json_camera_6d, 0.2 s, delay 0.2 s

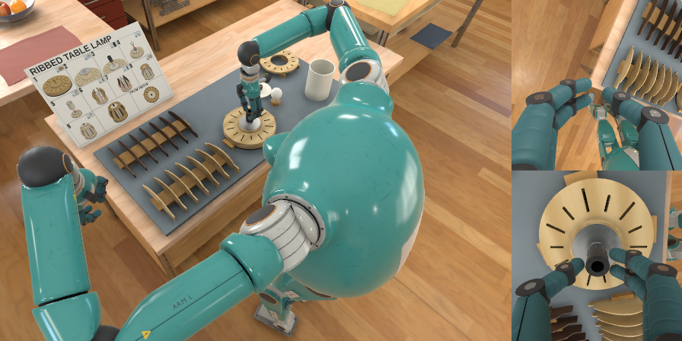R -23 -210 1186, -2 59 80, 57 67 -48, 30, tips 0 -24 146, 12 23 147, -12 24 147. L -358 76 746, -11 34 94, 41 -84 35, 12, tips 0 15 146, 12 -14 147, -12 -14 147. Base. Camera 953, 2 -59 -81
{"right": {"position": [-0.023, -0.210, 1.186], "rotation": [0.823, -0.449, 0.349, 0.568, 0.667, -0.482], "gripper": 0.030, "thumb": [0.000, -0.024, 0.146], "index": [0.012, 0.023, 0.147], "middle": [-0.012, 0.024, 0.147]}, "left": {"position": [-0.358, 0.076, 0.746], "rotation": [-0.905, -0.424, 0.047, 0.412, -0.841, 0.350], "gripper": 0.012, "thumb": [0.000, 0.015, 0.146], "index": [0.012, -0.014, 0.147], "middle": [-0.012, -0.014, 0.147]}, "base": [0.000, 0.000, 0.000]}

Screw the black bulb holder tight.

{"right": {"position": [-0.023, -0.209, 1.186], "rotation": [0.004, -0.808, 0.590, 1.000, 0.013, 0.011], "gripper": 0.031, "thumb": [0.000, -0.023, 0.145], "index": [0.012, 0.023, 0.146], "middle": [-0.012, 0.024, 0.146]}, "left": {"position": [-0.358, 0.076, 0.746], "rotation": [-0.905, -0.423, 0.047, 0.412, -0.841, 0.350], "gripper": 0.012, "thumb": [0.000, 0.015, 0.145], "index": [0.012, -0.014, 0.147], "middle": [-0.012, -0.014, 0.147]}, "base": [0.000, 0.000, 0.000]}
